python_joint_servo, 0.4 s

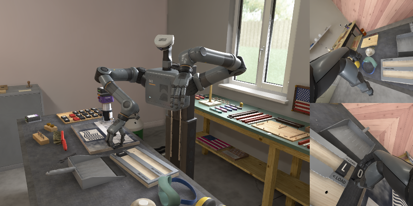R joints 94 33 -101 111 55 -74 116, 524 66 66, -5 0 -100, 99 -14 -5, 42, tips 17 17 123, 26 76 124, 6 75 125, -13 42 57. L joints 69 133 -51 115 -77 70 -145, 427 414 357, 0 0 -100, -90 -43 0, 96, tips 17 13 122, 29 -106 123, 6 -107 125, -18 -107 121. Torso joints 701. Base. Camera 1334 1165 674, -68 -68 -27, -71 71 1
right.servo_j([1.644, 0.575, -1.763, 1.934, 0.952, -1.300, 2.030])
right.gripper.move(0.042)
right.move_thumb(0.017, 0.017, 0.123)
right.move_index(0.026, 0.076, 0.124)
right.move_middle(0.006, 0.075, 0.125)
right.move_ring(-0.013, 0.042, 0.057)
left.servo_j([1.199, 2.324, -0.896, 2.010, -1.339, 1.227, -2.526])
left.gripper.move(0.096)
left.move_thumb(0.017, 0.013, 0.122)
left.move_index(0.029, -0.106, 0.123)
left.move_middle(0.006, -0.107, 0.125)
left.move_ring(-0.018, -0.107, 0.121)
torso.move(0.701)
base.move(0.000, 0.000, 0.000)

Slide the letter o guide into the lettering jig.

right.servo_j([1.617, 0.532, -1.777, 1.892, 0.921, -1.291, 2.050])
right.gripper.move(0.027)
right.move_thumb(0.018, 0.031, 0.122)
right.move_index(0.025, 0.069, 0.124)
right.move_middle(0.006, 0.068, 0.122)
right.move_ring(-0.013, 0.042, 0.058)
left.servo_j([1.200, 2.325, -0.898, 2.009, -1.337, 1.226, -2.528])
